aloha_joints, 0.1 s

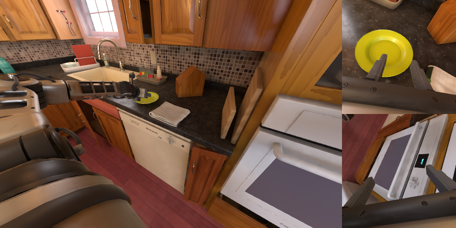R joints 153 87 -114 66 -55 114 -147, 341 -515 1231, 34 62 -71, 41 58 71, 110. L joints -4 91 -12 94 -141 29 63, 509 589 995, 78 33 -53, 39 -92 0, 50. Torso joints 432. Head 39 36. Camera 107 55 1320, 63 51 -59, 63 -78 0
[-0.073, 1.596, -0.210, 1.641, -2.463, 0.503, 1.096, 0.46, 2.678, 1.524, -1.989, 1.147, -0.963, 1.993, -2.559, 1.00, 0.432, 0.682, 0.633]

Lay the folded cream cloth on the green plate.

[0.138, 1.771, -0.558, 1.787, -2.700, 0.333, 1.431, 0.46, 2.633, 1.526, -1.938, 1.150, -0.967, 1.996, -2.554, 1.00, 0.432, 0.680, 0.632]
